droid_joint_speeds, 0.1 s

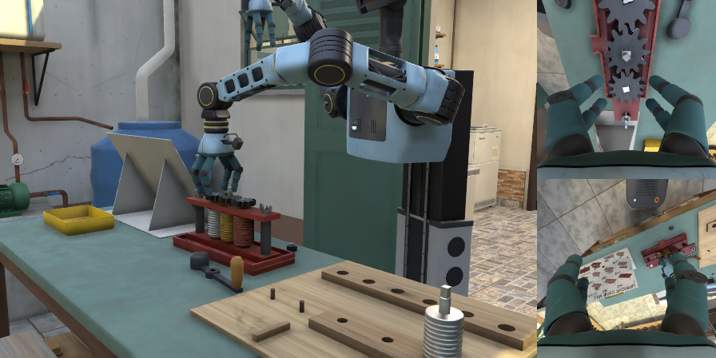R joints -9 147 49 83 -31 114 127, 349 -219 530, 0 0 -100, 0 100 0, 112, tips 19 -66 131, 19 66 131, -19 66 131, -19 -66 131. L joints 111 4 -121 69 -59 73 79, 527 6 158, 0 0 -100, 91 42 0, 57, tips 19 37 131, 19 -37 131, -19 -37 131, -19 37 131. Torso joints 741. Base. Camera 780 1183 363, -31 -94 -15, -95 31 0

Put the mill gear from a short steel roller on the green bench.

[0.01, 0.00, 0.00, 0.01, 0.00, 0.00, 0.00, 0.00, 0.000, 0.000, 0.000, 0.000, 0.000, 0.000, 0.000, 0.000, 0.000, 0.000, 0.000, 0.000, -0.06, -0.04, -0.01, -0.05, -0.01, -0.01, 0.00, 0.49, 0.000, 0.000, 0.000, 0.000, 0.000, 0.000, 0.000, 0.000, 0.000, 0.000, 0.000, 0.000, 0.000, 0.000, 0.000, 0.00]
